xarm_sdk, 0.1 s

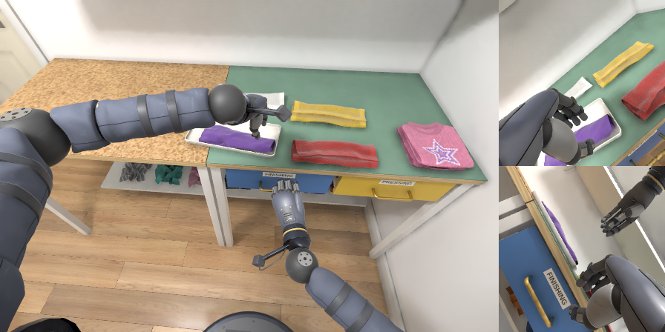R 500 -63 794, 77 -14 -62, 61 44 66, 30, tips 15 25 124, 21 69 125, 4 69 125, -12 70 121, -27 72 109. L 607 21 952, 15 -12 -98, -96 20 -17, 31, tips 15 -24 124, 21 -69 125, 4 -69 126, -12 -70 121, -28 -72 110. Base. Head 5 52. Camera 125 6 1401, 61 5 -79, 9 -100 0
right.set_servo_cartesian([500.0, -63.3, 793.7, 133.1, 25.1, 101.2])
right.set_gripper_position(263)
right.move_thumb(15.0, 24.5, 124.3)
right.move_index(20.9, 69.3, 125.2)
right.move_middle(3.9, 69.2, 124.9)
right.move_ring(-12.4, 69.8, 121.3)
right.move_little(-27.1, 71.6, 109.4)
left.set_servo_cartesian([607.1, 20.6, 952.0, -170.0, -4.8, -102.4])
left.set_gripper_position(271)
left.move_thumb(15.0, -23.8, 124.2)
left.move_index(20.8, -69.5, 125.4)
left.move_middle(3.7, -69.4, 125.6)
left.move_ring(-12.3, -69.7, 121.5)
left.move_little(-27.6, -72.1, 109.6)
base.move(0.0, 0.0, 0.0)
head.move(4.9, 51.9)

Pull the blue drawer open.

right.set_servo_cartesian([491.0, -52.7, 780.3, 136.1, 13.2, 97.4])
right.move_thumb(14.9, 24.6, 124.3)
right.move_index(21.3, 69.6, 125.0)
right.move_ring(-12.3, 70.1, 121.2)
left.set_servo_cartesian([607.1, 20.5, 951.8, -170.1, -4.8, -102.4])
left.set_gripper_position(272)
left.move_thumb(14.8, -23.3, 124.7)
left.move_index(20.7, -69.7, 125.4)
left.move_middle(3.6, -69.1, 125.0)
left.move_ring(-12.9, -70.0, 121.1)
left.move_little(-27.6, -72.3, 109.6)
base.move(0.2, 0.0, 0.0)
